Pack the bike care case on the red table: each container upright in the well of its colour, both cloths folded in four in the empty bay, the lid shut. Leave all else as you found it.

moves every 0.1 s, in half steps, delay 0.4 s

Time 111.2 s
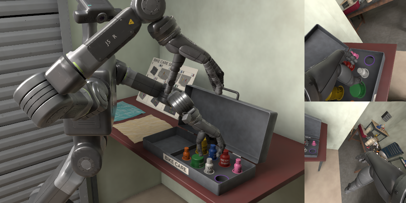C520 R525561445500600500600500503096t515488623i521606624m504606625r487607622l472604602e442557423 L553655536501600492401502510049t515485625i524421625m507421626r490460566l479461559e519623621

L458486600496518504500
L458488600496518502500
L458490600496516502500
L458490600496514504500
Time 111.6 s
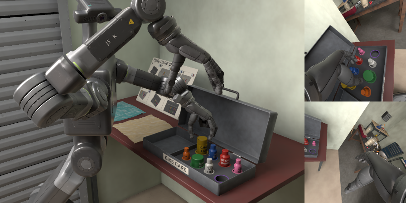C520 R526561446500600500600500503096t515488623i521606624m504606625r487607622l472604602e442557423 L547644551499600490402501520055t515488625i524418625m507418626r490460566l479461559e515620640

L458492600496514504500
L456492600496514502500
L456492598496512502500
L456492600496510504500
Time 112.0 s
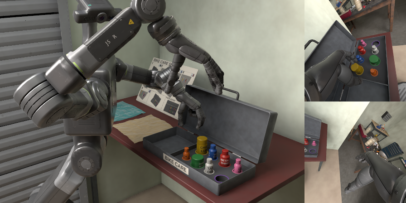C520 R525561446500600500600500503096t515488623i521606624m504606625r487607622l472604602e442558423 L537641575496599487406501534056t515488625i524418625m507418626r490460566l479461559e500617664

L456496598496510504500
L458496600496510504500
L464496602496508504500
L472496604498506502500e388400498
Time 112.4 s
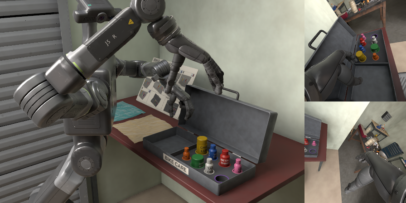C520 R525560446500600500600500503096t515488623i521606624m504606625r487607622l472604602e442558423 L527639596493599485410501543056t515488625i524418625m507418626r490460566l479461559e475607685

L486498604
L500498604502500498500
L514500606506496496500
L528502602510494492500
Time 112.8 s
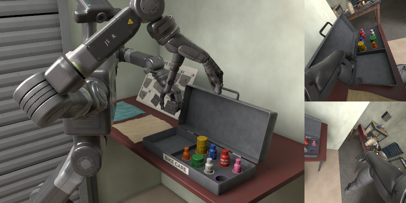C520 R525560446500600500600500503096t515488623i521606624m504606625r487607622l472604602e442558423 L518638614490598483413500549056t515488625i524418625m507418626r490460566l479461559e446584693

L540504598512492490500
L550504594512490490500
L560504584512488492500
L570506574512486492500
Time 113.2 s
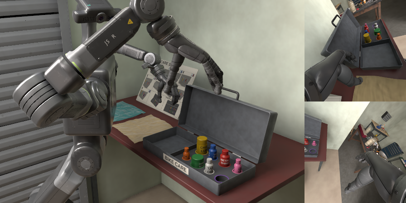C520 R525560446500600500600500503096t515488623i521606624m504606625r487607622l472604602e442558423 L516638639492598484413501549056t515488625i524418625m507418626r490460566l479461559e431572690

L584508562512486492500
L594508550510484492500
L600512536508482494500
L602514528506480494500
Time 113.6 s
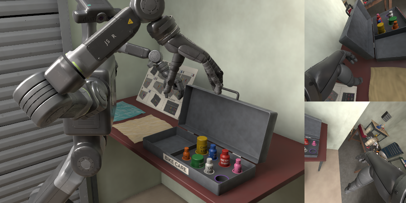C520 R525560446500600500600500503096t515488623i521606624m504606625r487607622l472604602e442558423 L526639659499600492409503542056t515488625i524418625m507418626r490460566l479461559e432573691

L606516522506480494500
L606518518506480494500
L606522514506478494500e588558480
L606522514506478494500e592550472
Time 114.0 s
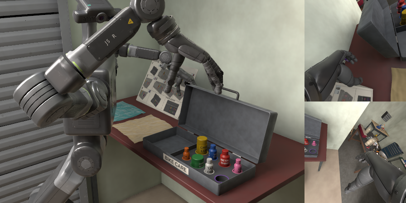C520 R525560446500600500600500503096t515488623i521606624m504606625r487607622l472604602e442558423 L545641671505600499405505532056t515488625i524418625m507418626r490460566l479461559e445583693

L606522514506480496500e592544464
L606528512506480496500
L602534510506478496500
L596542508506478496500
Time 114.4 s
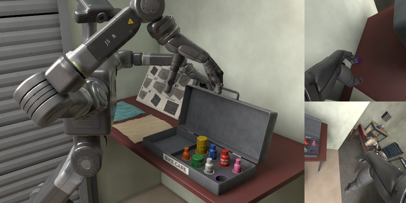C520 R525560446500600500600500503096t515488623i521606624m504606625r487607622l472604602e442558423 L564644676508600502402507520056t515488625i524418625m507418626r490460566l479461559e463597690

L568552506504484496500
L538560502504490498500
L514552502502494498500
L504536500
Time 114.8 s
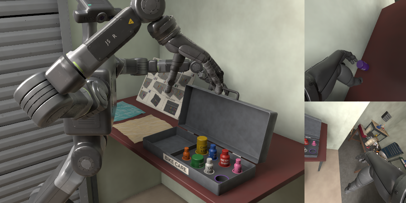C520 R525560446500600500600500503096t515488623i521606624m504606625r487607622l472604602e442558423 L589651680509599508400509503056t515488625i524418625m507418626r490460566l479461559e483606682

L500520502
L502508498
hold
L500500500
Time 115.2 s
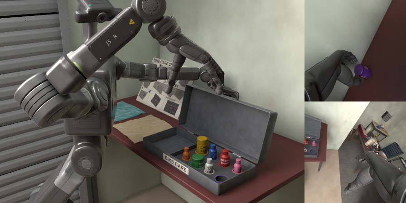C520 R526561446500600500600500503096t515488623i521606624m504606625r487607622l472604602e442558423 L599663681509599510401510495056t515488625i524418625m507418626r490460566l479461559e492612674

L498498500500498500500
hold
L500500500
hold
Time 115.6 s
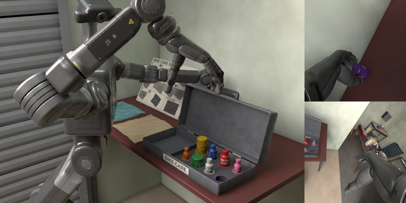C520 R525560446500600500600500503096t515488623i521606624m504606625r487607622l472604602e442558423 L599666681510599510401510494056t515488625i524418625m507418626r490460566l479461559e493613673

hold
hold
hold
hold
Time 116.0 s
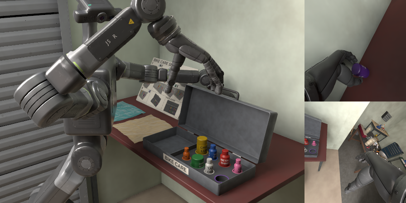C520 R525560446500600500600500503096t515488623i521606624m504606625r487607622l472604602e442558423 L599666681510599511401510493056t515488625i524418625m507418626r490460566l479461559e493613673

L500498500
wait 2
Lt500494500i500505500m500505500
hold
Lt500494500i500505500m500505500
Lt500495500i500505500m500506500
Lt500496500i500505500m500506500
Lt500495500i500505500m500506500
Lt500500499i500505500m500500499
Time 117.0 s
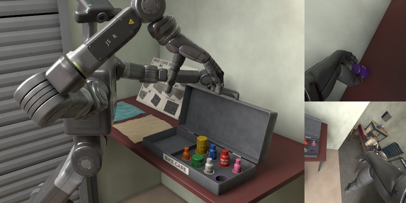C520 R525560446500600500600500503096t515488623i521606624m504606625r487607622l472604602e442558423 L599666681510599511401510493048t515484625i524421625m507422626r490460566l479461559e493613673

Li500502500
Lt501491498i499502499m500505498
Lt501482497i499505499m499509498r500500497l500500498
hold
